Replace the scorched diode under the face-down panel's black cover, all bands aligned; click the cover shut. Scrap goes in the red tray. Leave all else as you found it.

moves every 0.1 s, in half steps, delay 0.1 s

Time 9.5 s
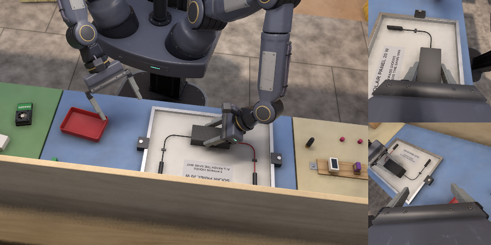C558 R468727402545572448417513445110e419631486 L532753397435576507511500599054e567646439

R514502489496504499460 L497470503
R527506476491508497500 L500450503500500500500
R539512463489512497500 L506448503
R555516450486514495460 L520446497
R566514447484518493460 L537450497
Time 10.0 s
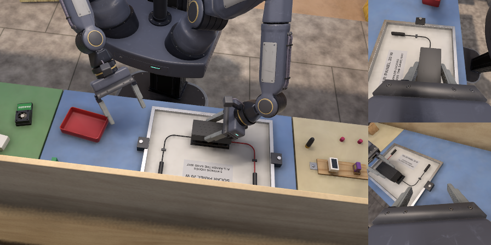C558 R472729398543570443415511449091e418635479 L532746397435576507511500599054e565641444

R573514448484524493460 L559460496
R583514455486526495470e539560420 L581468495
R587514465487526496500e571546433 L596476490
R589512480491526497500 L602482490
R588512496496528499500 L600484492
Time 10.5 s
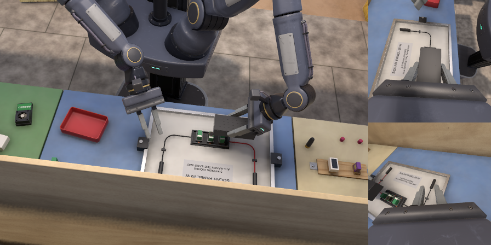C558 R494734383531559426406510468025e422651458 L550735395435576507511500599054e568640447

R589512512501528501500 L600484492
R582510527507526504500 L589486492
R578508540510526507500 L576486493
R574506550513524507500 L555488495
R570506554514522508500 L535492498
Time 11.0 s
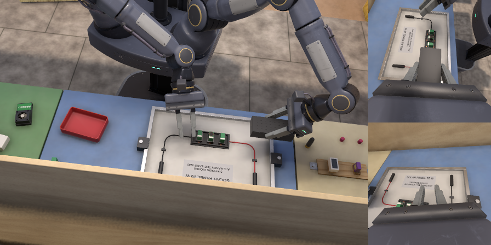C558 R518738387510562422400507494025e451657453 L577731392435575507511500599054e575648443

R560504553514518508500 L516496501
R549502545513514507500 L504498501
R532500531510510504500
R520500520506506503500
R509498511
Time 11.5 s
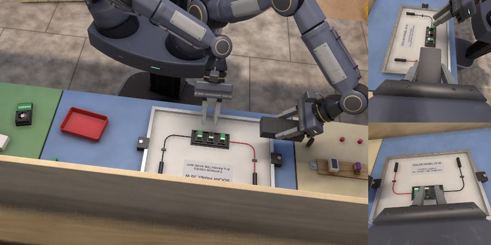C558 R533739399493572431400500510025e469661456 L582730391435575507511500599054e576650442

R503498506500500500500
hold
hold
hold
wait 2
R500508497
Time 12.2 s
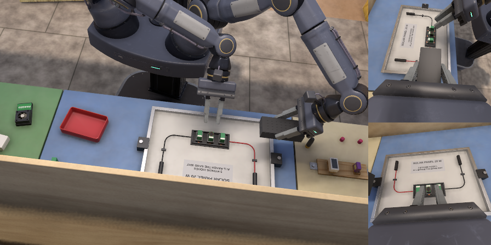C558 R535739400492572431401500511025e470662456 L581730391435576507511500599054e576650442

R501520493
R503534489
R503542486
R501540484
R501532487500500500475
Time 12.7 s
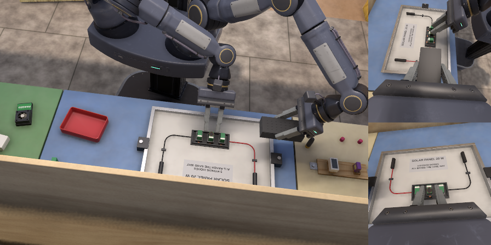C558 R535748397492572431401500511025e473667454 L581730391435576507511500599054e576650442

R500522494
R499512496
R497506500
hold
hold
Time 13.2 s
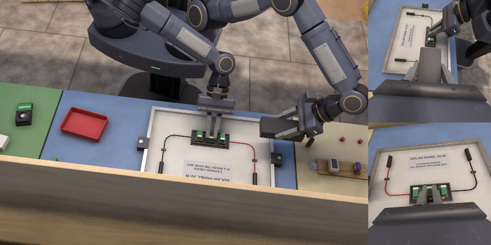C558 R536752395492572432401500511012e474671452 L581730391435576507511500599054e576650442

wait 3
R497496503
R497490503
R497480503
R497464503
R493444504
R484424504496502499500
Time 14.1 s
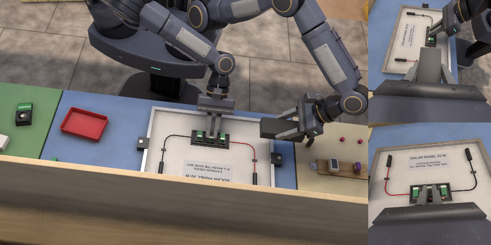C558 R536752395493574433401500511012e473670452 L582731391435575507511500599054e576650442

R463420506
R446452512
R427476507
R408486508
R398492510
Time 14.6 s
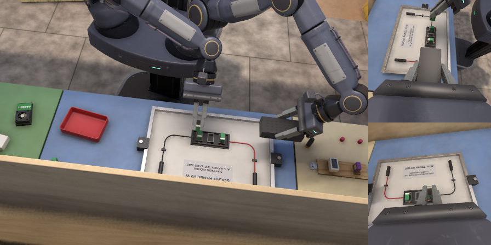C558 R521738396493572431401500511012e461658455 L581731391435575508511500599054e576650442

R397494511
R394494511501498501500e417472511
R397496511
R394498511
R396500513
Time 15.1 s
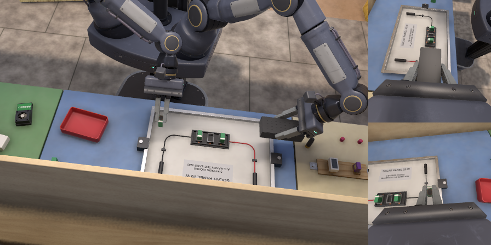C558 R493737399493573432400500510012e439649458 L581730391435575507511500599054e576650441

R398502513
R396502513
R397504511
R394506511
R394508511
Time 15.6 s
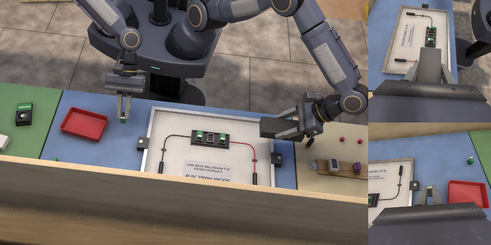C558 R467737401493573432401500510012e419643468 L581730391435575507511500599054e576650441

R397508511
R405508511
R418506510499498501500
R442504508
R463502506500500500500
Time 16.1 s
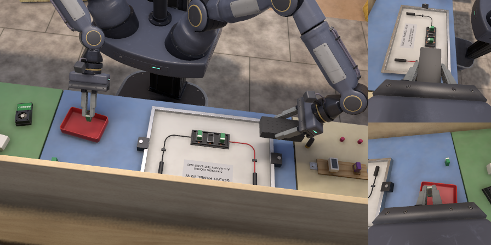C558 R439740404493572431400499509012e404640479 L581730391435575507511500599054e576650441

R480500503
hold
hold
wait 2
R500508503
R500520503
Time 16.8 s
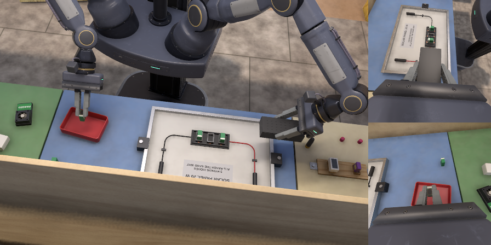C558 R436740404493572431400500509012e402640481 L581730391435576507511500599054e576650441

R500536503
R501546501
R500546503
R499536501
R499524501
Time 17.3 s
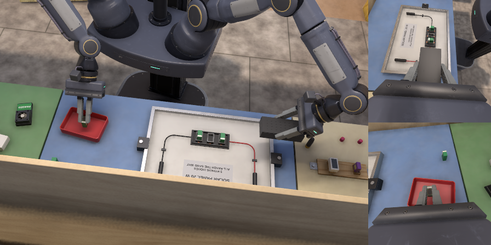C558 R436750404493572431400500509012e399647473 L581730391435576507511500599054e576650441

R499514501500500500515
hold
hold
hold
hold
